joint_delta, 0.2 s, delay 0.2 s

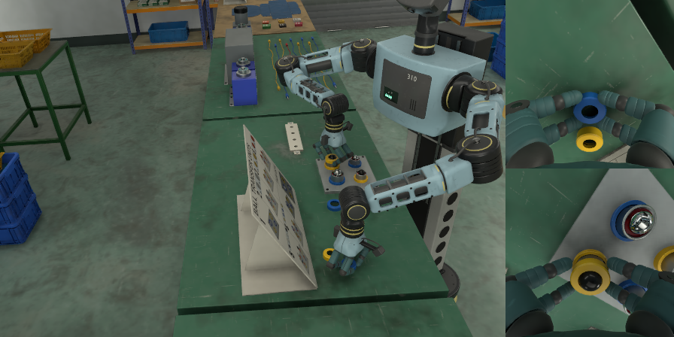R joints 74 45 -92 135 72 -89 -9, 304 -106 28, 0 0 -100, -16 99 0, 40, tips 19 -28 112, 19 28 112, -19 27 112, -19 -27 112. L joints 87 43 -106 73 -87 72 46, 558 286 -7, 0 0 -100, 96 29 0, 17, tips 19 17 107, 19 -16 108, -19 -16 108, -19 17 108. Torso joints 687. Base. Camera 1149 908 889, -38 -74 -56, -87 50 -6

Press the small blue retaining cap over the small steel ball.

R543509549483578471422501t500500500i500500500m500500500r500500500 L548528512570504549556485t500492496i500512492m500512492r500488492 B500500500
